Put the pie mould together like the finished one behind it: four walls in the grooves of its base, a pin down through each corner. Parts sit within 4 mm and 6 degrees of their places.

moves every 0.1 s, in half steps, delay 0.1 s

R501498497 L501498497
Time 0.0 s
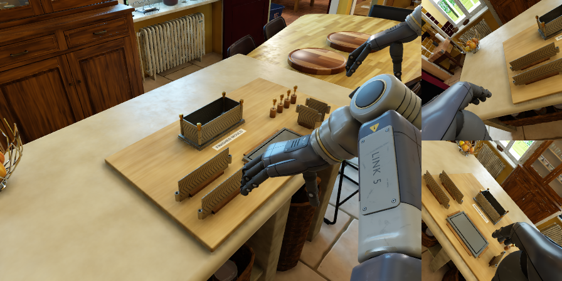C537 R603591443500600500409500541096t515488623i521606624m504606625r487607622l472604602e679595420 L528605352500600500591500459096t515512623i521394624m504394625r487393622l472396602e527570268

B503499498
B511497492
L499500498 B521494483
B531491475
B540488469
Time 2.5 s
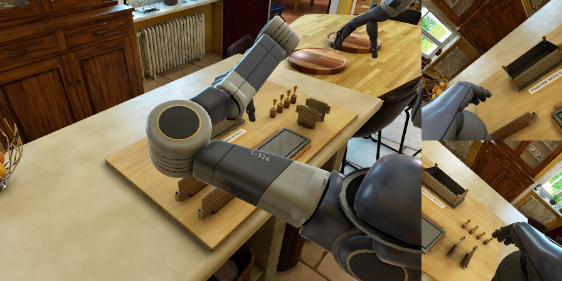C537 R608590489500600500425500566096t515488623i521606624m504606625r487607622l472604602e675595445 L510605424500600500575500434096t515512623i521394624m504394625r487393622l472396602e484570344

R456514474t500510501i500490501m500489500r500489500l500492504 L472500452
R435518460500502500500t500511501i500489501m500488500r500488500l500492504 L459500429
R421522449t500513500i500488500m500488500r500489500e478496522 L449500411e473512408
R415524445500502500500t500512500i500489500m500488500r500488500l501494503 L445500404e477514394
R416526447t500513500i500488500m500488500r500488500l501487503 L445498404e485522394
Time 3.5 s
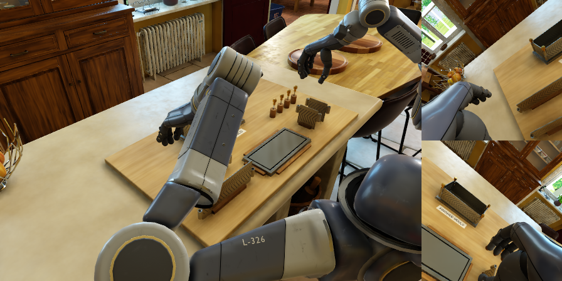C537 R569604466500600500427500568038t515520624i521573626m504573625r488573622l473575609e659591458 L484605383500600500575500434096t515512623i521394624m504394625r487393622l472396602e478580298

R414526447500502500500t500503500i500496500m500496500r500496500l500496500 L445500406e535542405
R414528447500502500500t500499500m500499500 L447500406e542538415
R415528449501502502500t500505499i500496499m500497499 L447500406
R417526449501502502500t500502500i500500499m500499500 L445498406
R417528449500502500500t500505499i500498499m500498499 L446498408
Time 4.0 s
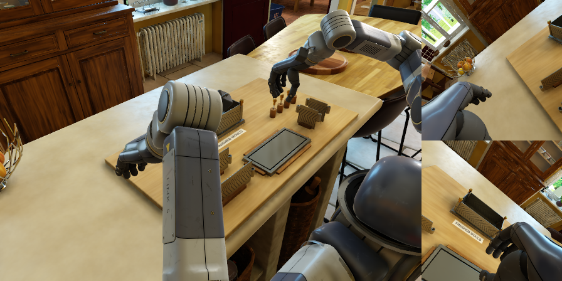C537 R545612452500600500428500570025t515526624i521566625m504567625r488568622l472570609e634584467 L469605357500600500575500434096t515512623i521394624m504394625r487393622l472396602e489592272

R417528449500504500500t500499500i500502500m500501500e391486501 L449500411e544528453
R415528449i500501501e395490493 L453500418e540520460
R417526449501502502500m500501501e397496484 L465498436e526512477
R417528451e399502478 L479498459e515508487
R417528451501502502500e403506472 L491498480
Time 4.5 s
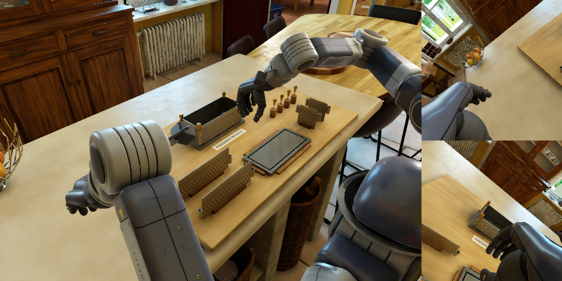C537 R521619438501600500430500571026t515526624i521567626m504568625r488568622l472570609e605581467 L456605335500600500575500434096t515512623i521394624m504394625r487393622l472396602e500599260

R417528451e404506463
R420530452501502502500e411512459
R422536453e418514454
R432550458500502500500
R445562467
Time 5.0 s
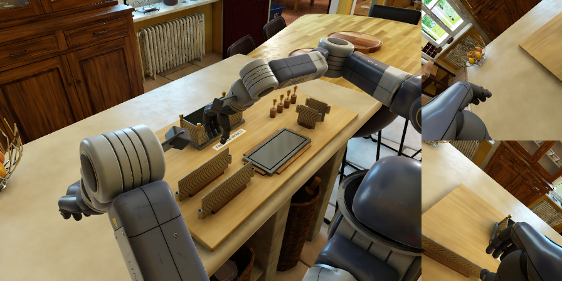C537 R498629425500600500431500573026t515526624i521567626m504568626r488568622l472570609e579583456 L455605334500600500575500434096t515512623i521394624m504394625r487393622l472396602e501600259

R464560478 L503498501
R482548489
R494526495
hold
hold
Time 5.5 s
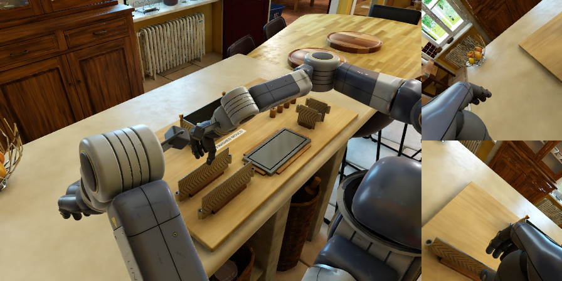C537 R490642420501600500432500573026t515526624i521567626m504568626r488568622l472570609e570591450 L455605334500600500575500434096t515512623i521394624m504394625r487393622l472396602e501600260

hold
hold
L504498501
R505496503
L506496500
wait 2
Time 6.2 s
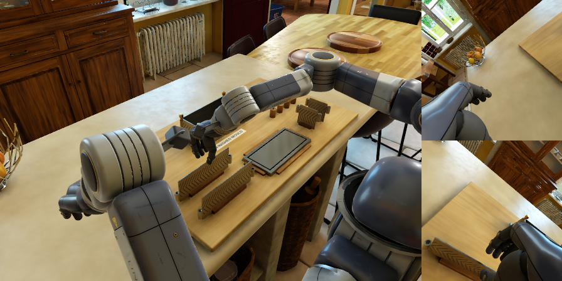C537 R490641421500600500432500573026t515526624i521567626m504568626r488568622l472570609e571591450 L455605334500600500575500434096t515512623i521394624m504394625r487393622l472396602e501600260

hold
R504516499i500498499m500499499r500497500l500497500e500502500
R504534499t500505499i500496499m500498499
R504544501t500502501i500497500m500496500l500497500
R504546501499500503500t500501500i500501500m500500501
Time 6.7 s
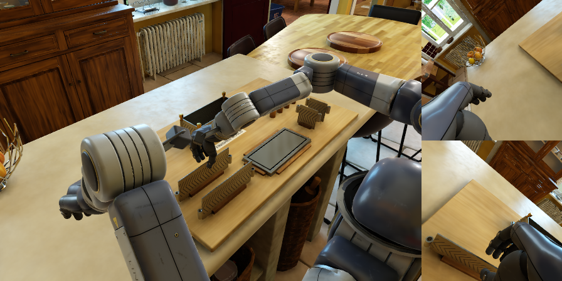C537 R490646420501600500432500573022t515528624i521564625m504566625r488565622l472567609e571592450 L455605334500600500575500434096t515512623i521394624m504394625r487393622l472396602e501600260

R504538501t500505499i500498500m500499500
R504528501t500501500i500499500
R502514499t500504499i500497499m500498499
R502504499t500499501i500501500m500499500
Rt500502500i500499500
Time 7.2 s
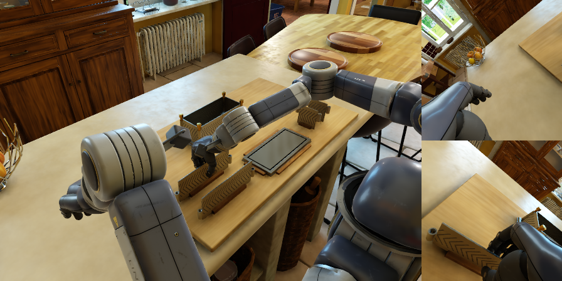C537 R490654420500600500432500573017t515532624i521562624m504564625r488565622l472566609e571597450 L455605334500600500575500434096t515512623i521394624m504394625r487393622l472396602e501600260

Rt500500501i500500501m500498501r500496500l500496500
Rt500503500i500497500m500496500r500495500l500494500
Rt500503500i500496500m500495500r500495500l500494500
Rt500504500i500496500m500495500r500495500l500494500
Rt500503500i500496500m500495500r500495500l500494500
Rt500503500i500496500m500495500r500494500l500494500
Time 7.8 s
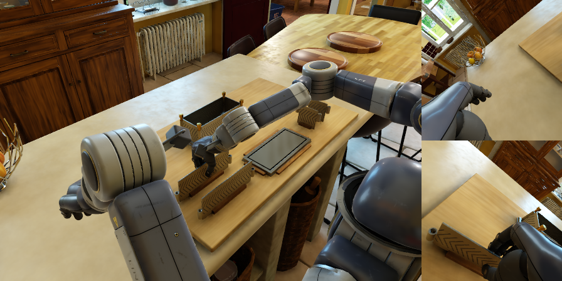C537 R490654420500600500432500573009t515535624i521559625m504559625r488559622l472559609e571598450 L455605334500600500575500434096t515512623i521394624m504394625r487393622l472396602e501600260

Rt500504500i500496500m500495500r500494500
Rt500504500i500496500m500495500
Rt500499500i500495500m500496500r500499499
Rt500503499i500499500m500499499r500498499l501497500
Rt500508498i500499499m500499499
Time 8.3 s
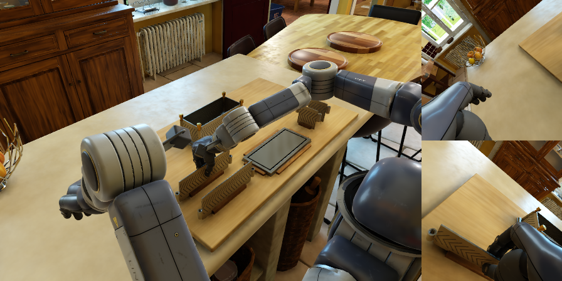C537 R490654420500600500432500573002t515536625i521553625m504553626r487553622l472554610e571597450 L455605334500600500575500434096t515512623i521394624m504394625r487393622l472396602e501600260

Rt501512496i500498498
Rm500498499
Rm500497498l500498499
Rr501498499
Rm500497499
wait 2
R503474501l501498499e498480501
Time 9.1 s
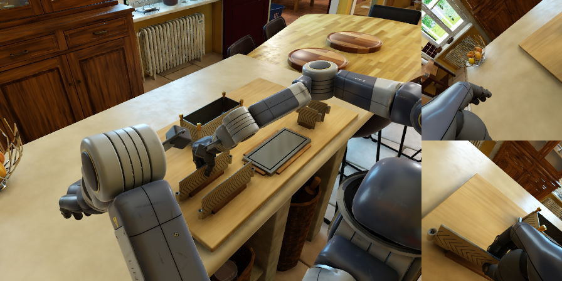C537 R490654420500600500431500573000t515537624i521552624m504552625r488553622l472552610e571598450 L455605334500600500575500434096t515512623i521394624m504394625r487393622l472396602e501600260

R508454504
R527456519502500499500
R549470537502496499500i499496499
R569484554502496499500t500508498i499494498l500501500e570490549
R581496563502496499500e580492548
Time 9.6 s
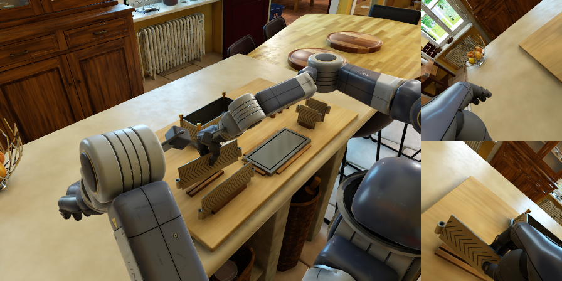C537 R496646425500600501431500572000t516539624i521554625m504552625r488551621l473550609e577593455 L455605334500600500575500434096t515512623i521394624m504394625r487393622l472396602e501600260

R583500564502494499500e595498548
R583500564501494497500e596500539
R585500563503494497500e600496531
R584502561e604496524
R583500564502496499500e610496516
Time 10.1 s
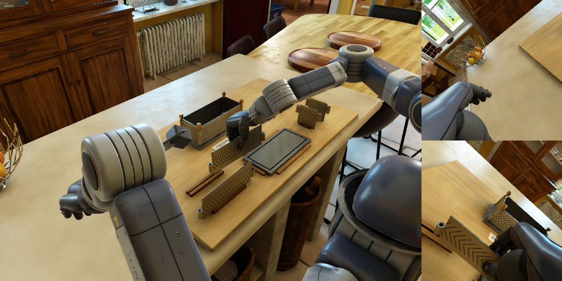C537 R518646442501600503427499568000t516539624i521554625m504552625r488551621l473551609e603592467 L455605334500600500575500434096t515512623i521394624m504394625r487393622l472396602e501600259

R583500564501494497500e611496507
R583502562503494497500e611494499
R578500559503496497500e602496491
R561500546501496497500e578492488
R541500531t499508497l500501500
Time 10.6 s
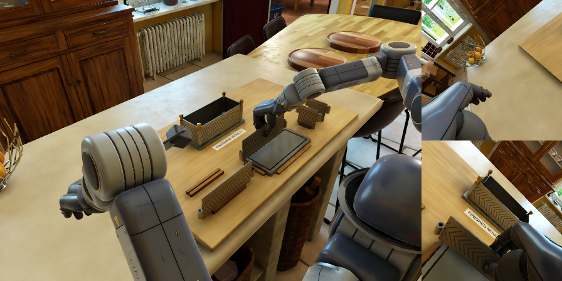C537 R540647460503600505424499565000t516539624i521554625m504552625r488551621l473551609e633591468 L456605334500600500575500434096t515512623i521394624m504394625r487393622l472396602e501600260

R522498516
hold
hold
hold
hold
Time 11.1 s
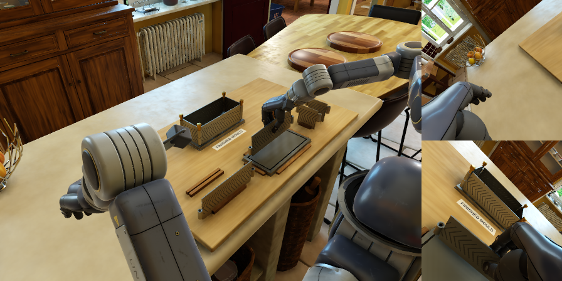C537 R545647464503600505423499564000t515539624i521554625m504552625r488551621l473552609e641590466 L455605334500600500575500434096t515512623i521394624m504394625r487393622l472396602e501600260

hold
R495502506501494504500
R489504512502492508500
R492506509500494506500
R498506501
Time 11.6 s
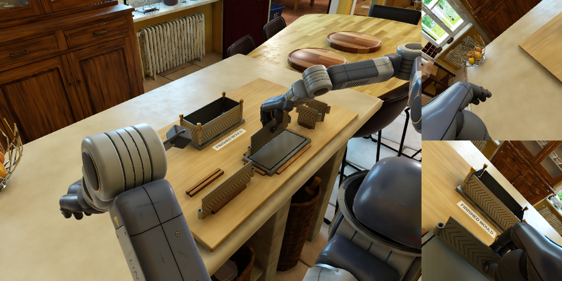C537 R544648465500600506421496561000t515539624i521553625m504552626r488551621l473552609e641591466 L456605334500600500575500434096t515512623i521394624m504394625r487393622l472396602e501600260

R502506499
R502504499
R500502500
R498500501
R498500501
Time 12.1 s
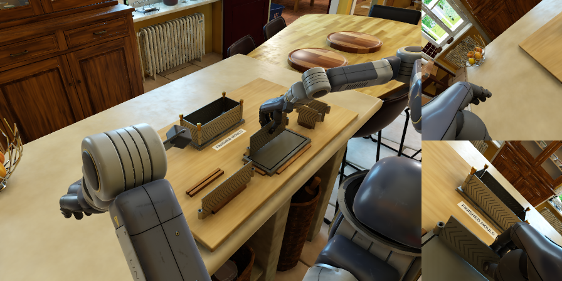C537 R543650466499600506421496561000t515539624i521553625m504552626r488551621l473552609e642593466 L456605334500600500575500434096t515512623i521394624m504394625r487393622l472396602e501600260

R499500503
R499498503
R499500503
R502502499
R504504499501498504500
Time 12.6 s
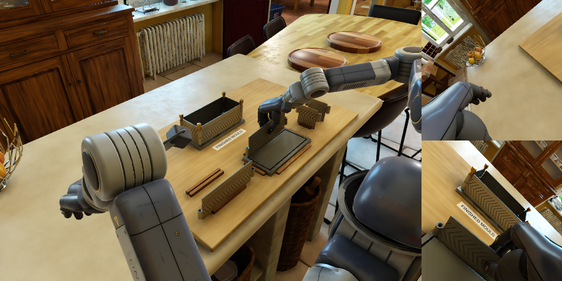C537 R542650467499600506420496561000t515539624i521553625m504552626r488551621l473552609e641594466 L456605334500600500575500434096t515512623i521394624m504394625r487393622l472396602e501600260

R506504498
R508506498500500506500
R508506498498500507500t499507498i500494498l500501500
R506506500495500506500
R504506501497500505500e513504496
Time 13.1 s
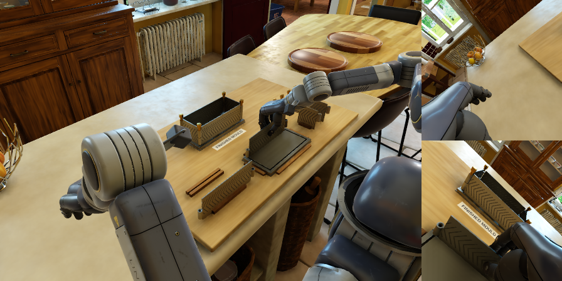C537 R543652466495600505420493560000t515539624i521553625m504552626r488551621l473552609e644597464 L456605334500600500575500434096t515512623i521394624m504394625r487393622l472396602e501600260

R504506501497500505500
hold
hold
hold
hold
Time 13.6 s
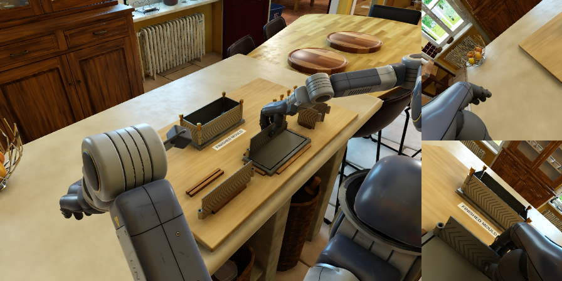C537 R543653467492600503420492560000t515538624i521553625m504552625r488551621l473553609e647598463 L456605334500600500575500434096t515512623i521394624m504394625r487393622l472396602e501600260

Rt499504499i500497499m500499500
Rt500499500i500499500m500500501
Rt500498500i500502500m500502500r500502500l500502500
Rt500497500i500503500m500503500r500503500l500503500
Rt500497500i500504500m500504499r500505500l500505500
Rt500493500i500508500m500510500r500511500l499509500
Rt500495500i500507500m500509500r500509500l499510500
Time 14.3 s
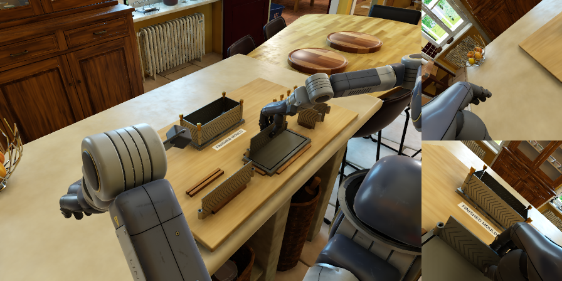C537 R543653467492600503420492560005t515535624i521556625m504555626r488554621l473556609e646598463 L456605334500600500575500434096t515512623i521394624m504394625r487393622l472396602e501600260

Rr500507500
Rt500499500i500503500
hold
hold
hold
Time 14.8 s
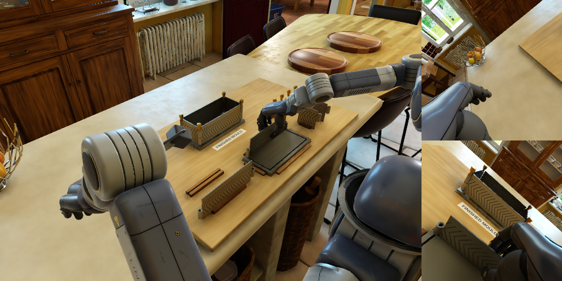C537 R543653467492600503420492560018t515530624i521564625m504564626r488564621l472566609e646598463 L456605334500600500575500434096t515512623i521394624m504394625r487393622l472396602e501600260

hold
hold
R501500497
hold
hold
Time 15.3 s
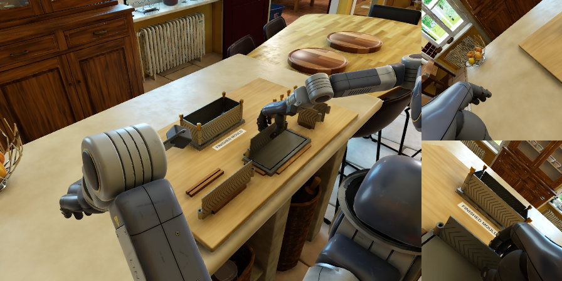C537 R543653467492600503420492560019t515530624i521564625m504564626r488564621l472566609e646598464 L456605334500600500575500434096t515512623i521394624m504394625r487393622l472396602e501600260

hold
R504500499
R504488499t500496500i500503501m500504500r500504500l500504500
R502466499
R501440496i500503500
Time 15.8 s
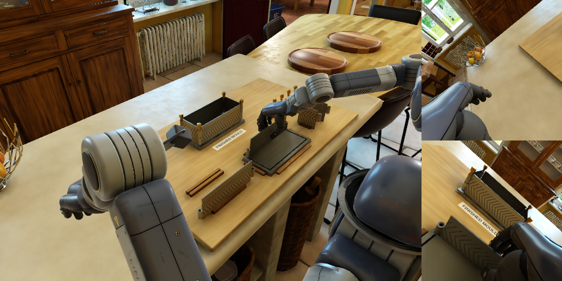C537 R543653466492600503420492560020t515529625i521565625m504564626r488565621l472567609e647597463 L456605334500600500575500434096t515512623i521394624m504394625r487393622l472396602e501600260

R497418490e492444507
R485424471499502498500
R466456439499504496500
R454482420499506496500e409480523
R448494414499508498500e388484517 L500500500
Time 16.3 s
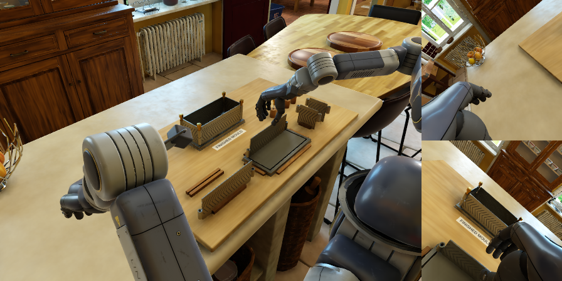C537 R540636459493600503421493561026t515526624i521568625m504567626r488568621l472570609e640587466 L456605334500600500575500434096t515512623i521394624m504394625r487393622l472396602e501600260

R447498412499508498500e382492510
R449500411497508497500e378492499
R451500413497508497500e376490487
R451498413499508496500
R449498413499508498500
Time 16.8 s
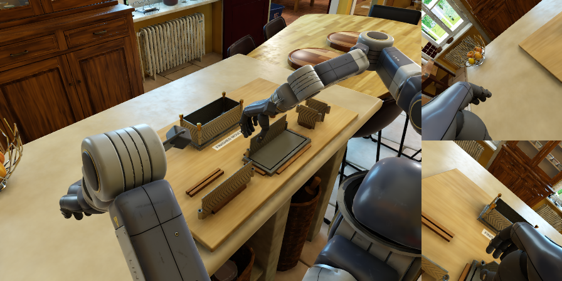C537 R525636436496600501426496567026t515526624i521568625m504567626r488568621l472570609e608583468 L455605334500600500575500434096t515512623i521394624m504394625r487393622l472396602e501600260

R449500411499508498500e386500458
R451504413499506496500e394500450
R455512418497504497500e407504444
R462522432497504499500
R474526452
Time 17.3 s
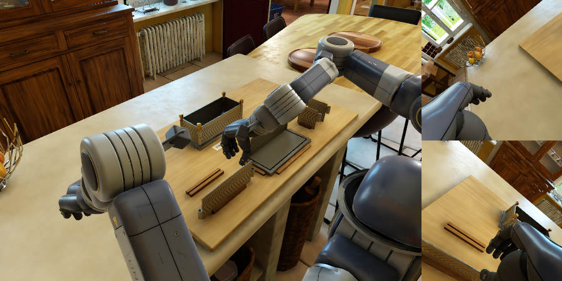C537 R511637412500600500431500572026t515526624i521568625m504568626r488568621l472570609e577583455 L455605334500600500575500434096t515512623i521394624m504394625r487393622l472396602e501600260

R487522473501500502500
R497510490
R502502499
hold
hold
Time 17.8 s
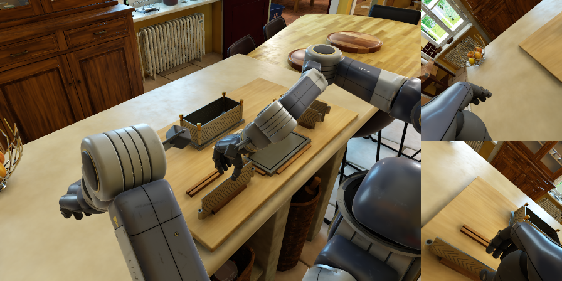C537 R507642405500600501431499573026t515526624i521568625m504568626r488568621l472570609e570586450 L455605334500600500575500434096t515512623i521394624m504394625r487393622l472396602e501600260

R504516501t500503500m500499500r500496500l500497500
R504532501t501507498i500498499m501498499
R504542501t500502500i499500500m500499500e498516501
R503544503t500505499i500498500m500498500
R503538501497500499500t500507499i500496500m500498500
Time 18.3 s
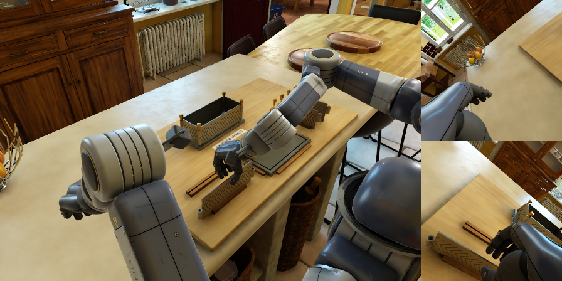C537 R507648405500600500431499573020t515531624i521566625m504566625r488564621l472567609e570589450 L455605334500600500575500434096t515512623i521394624m504394625r487393622l472396602e501600260

R503526501i500496499m500498499
R504514501500500500500t500497501i500501500m500499500
Ri500500501
hold
Rt500502500i500498500m500496500r500497500l500496500
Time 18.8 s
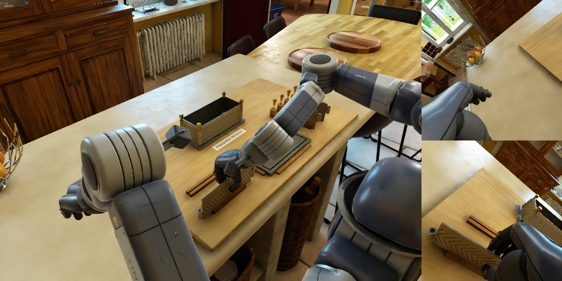C537 R507654405500600500431500573017t515533624i521565625m504564625r488564621l472567609e570593450 L455605334500600500575500434096t515512623i521394624m504394625r487393622l472396602e501600260

Rt500504500i500494500m500495500r500496500
Rt500504500m500495500l500496500
Rt500503500i500495500m500495500r500496500l500496500
Rt500504500i500494500m500495500r500496500l500496500
Ri500494500m500495500r500496500l500496500
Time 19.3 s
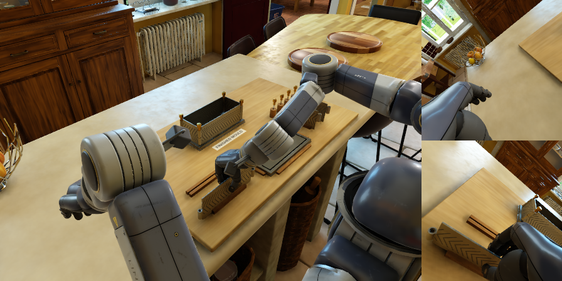C537 R507654405500600500431500573008t515535624i521558626m504558625r488560621l472562609e570592450 L455605334500600500575500434096t515512623i521394624m504394625r487393622l472396602e501600260

Rt500504500i500494500m500495500r500496500l500496500
Rt500504500i500495500m500495500r500496500l500496500
Rt500503499i500498499m500499499r500492500l500492500
Rt500507497i500496498m500499498
Rt501510496i500497498r500499500
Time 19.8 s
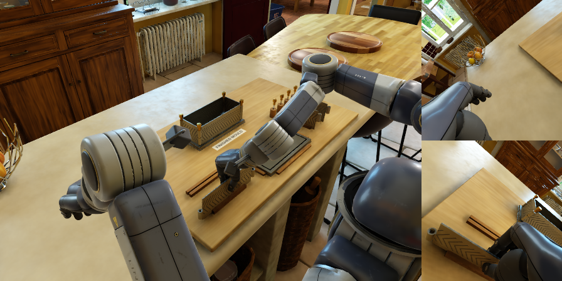C537 R507654405500600500431500573000t515537625i521552626m504553626r488553622l472555609e570592450 L455605334500600500575500434096t515512623i521394624m504394625r487393622l472396602e501600260

Rt501512496i500499499m500499499r500499499
Rt501511497i500500499
Ri500500499
Ri500500499
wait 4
R503498501
hold
hold
R503476501
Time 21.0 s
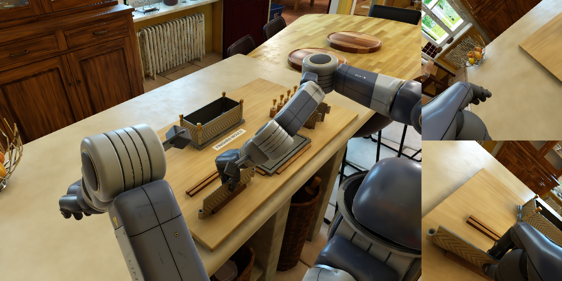C537 R507654405500600500431500573000t515536625i521550625m504552624r487552622l472551609e570592450 L455605334500600500575500434096t515512623i521394624m504394625r487393622l472396602e501600260

R508456506
R526458521e524474522
R546470540502498499500e544474534
R562484556502496499500t501511496i500500499e568486548
R574496567501494497500e588490554
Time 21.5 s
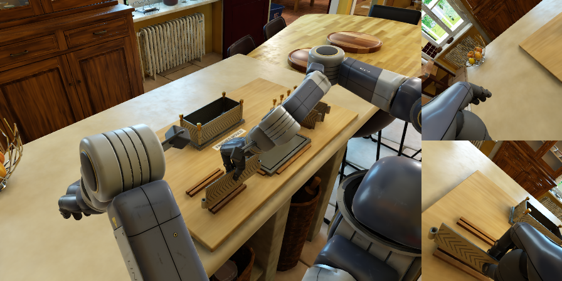C537 R512646410500600500431500572000t515537625i521551626m504552624r487551622l472551609e576587454 L455605334500600500575500434096t515512623i521394624m504394625r487393622l472396602e501599260

R579500571501494497500e599490548
R579500570504494499500e606492542
R577500570504494499500e613490533
R577500570501494497500e623488524
R579500570501494497500e629490512
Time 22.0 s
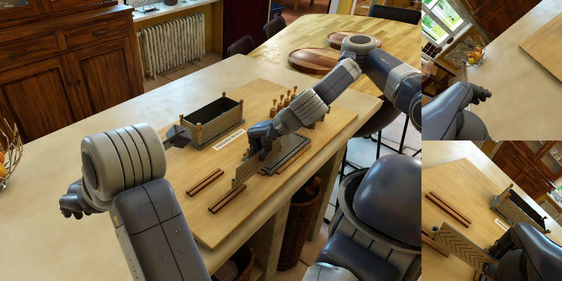C537 R532646429501600503427499568000t515538624i521551626m504552624r487551622l472551609e604585467 L455605334500600500575500434096t515512623i521394624m504394625r487393622l472396602e501599260

R579500570503496497500e628488501
R576500568503496497500e627486489
R570500564501496497500e621486478
R556500551502496499500e599488475
R541498535e566490477
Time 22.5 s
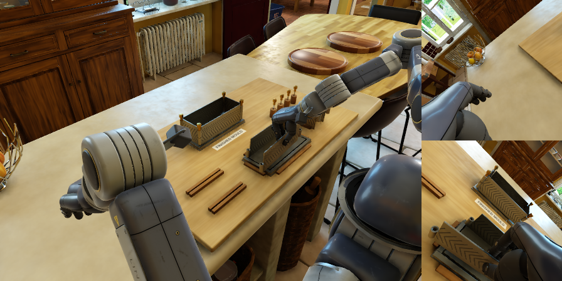C537 R552647448504600505424500565000t515538624i521551626m504552624r487551622l472551609e639582466 L456605334500600500575500434096t515512623i521394624m504394625r487393622l472396602e501600260

R521498519
hold
hold
hold
hold
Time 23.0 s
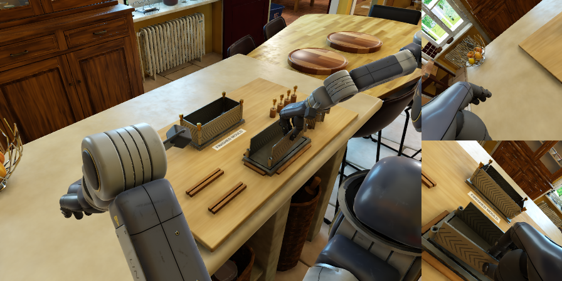C537 R557647453504600505423499564000t515538624i521551626m504552624r487551622l472551609e648580463 L455605334500600500575500434096t515512623i521394624m504394625r487393622l472396602e501600260

hold
R503498497t502510497i500498499
hold
hold
R501498497500498500500
hold
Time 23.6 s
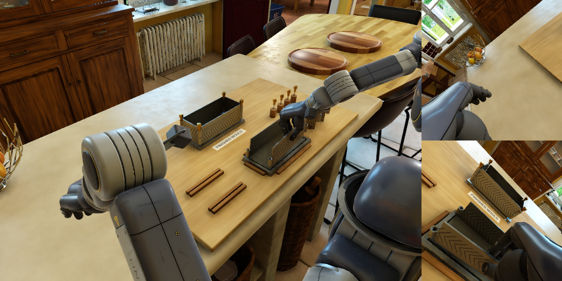C537 R557647453504600506423499564000t516537624i521551626m504552624r487551622l472551609e648580463 L456605334500600500575500434096t515512623i521394624m504394625r487393622l472396602e501600260

R502498499500500500500
R500496500499504496500
R498494501497510490500
R501496496497510490500
R509502489499506496500
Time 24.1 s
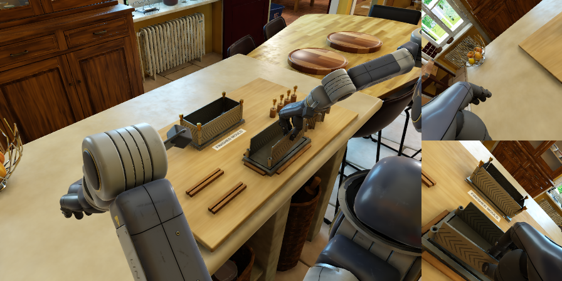C537 R557646453507600504425503566000t516537624i521551626m504552624r487551622l472551609e645579464 L456605334500600500575500434096t515512623i521394624m504394625r487393622l472396602e501600260

R513506488
R508506493
R504506499
R502506499
R500504500
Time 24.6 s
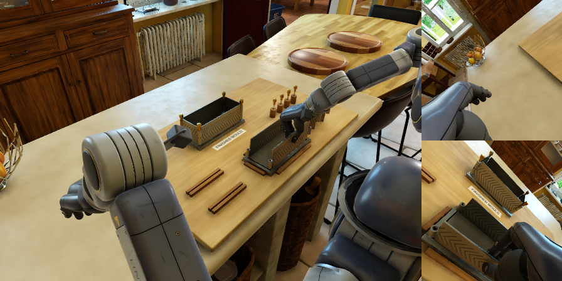C537 R559648451509600503427504568000t516537624i521551626m504552624r487551622l472550609e644580464 L456605334500600500575500434096t515512623i521394624m504394625r487393622l472396602e501600260

R498500501
R499500503
hold
R499500503
hold
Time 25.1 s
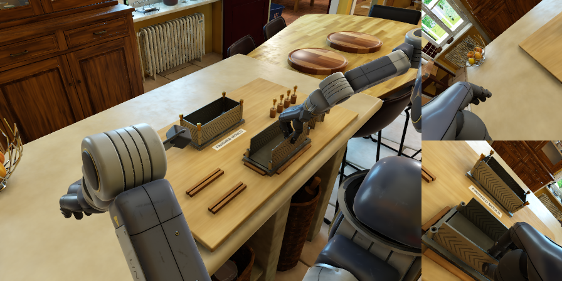C537 R558649452509600503427504568000t516537624i521551626m504552624r487551622l472551609e644581465 L455605334500600500575500434096t515512623i521394624m504394625r487393622l472396602e501600260

R500500500
R502504499501500502500
R504506499501498504500
R508506498500498506500
R508506499500500506500
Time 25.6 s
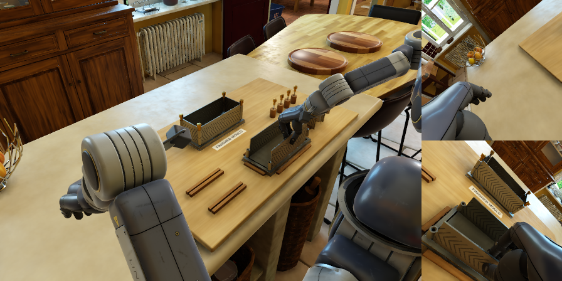C537 R558650452508600504426503567000t516537624i521551626m504552624r487551622l472551609e644582465 L455605334500600500575500434096t515512623i521394624m504394625r487393622l472396602e501600260

R508506499498500507500
R506506500495500506500e519502494
R506506500497500503500
R504508501499500503500
Rt500510497i499499499
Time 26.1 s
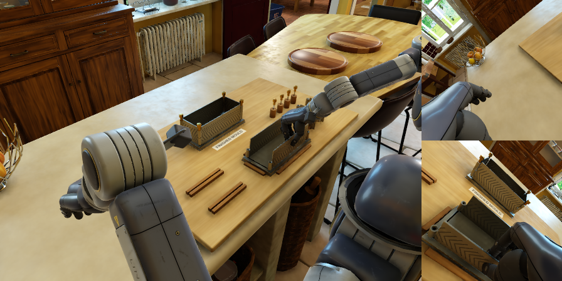C537 R559651452502600502426501567000t516537624i521551626m504552624r487551622l472550609e649584463 L456605334500600500575500434096t515512623i521394624m504394625r487393622l472396602e501599260

hold
hold
R505504503
R508504504
hold
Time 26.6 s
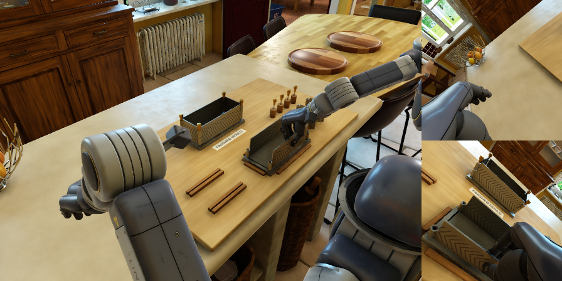C537 R559652452502600501426500567000t516537624i520551626m504552624r487551622l472550609e650584463 L455605334500600500575500434096t515512623i521394624m504394625r487393622l472396602e501599260

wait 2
Rt500505498i501500500
Rt500499500i500501500r500499500
Rt500498500i500502501m500502500r500502500l500502500
Rt500498500i500503501m500503500r500504500l500503500
Rt500497500i500508502m500505500r500505500l500505500
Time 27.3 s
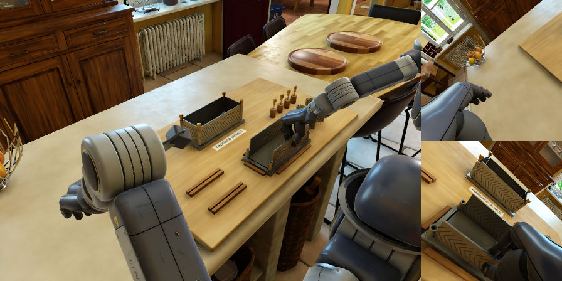C537 R559652452502600501426501567002t516535625i521551626m504553624r487552621l473551609e651584462 L455605334500600500575500434096t515512623i521394624m504394625r487393622l472396602e501599260

Rt500493500i500513500m500508501r500511500l499510500
R502500499t500495500i500510499m500508501r500508500l500509500
Ri500507499m500506501r500507500l500507500
Ri500503499l500506500
Rr500502500
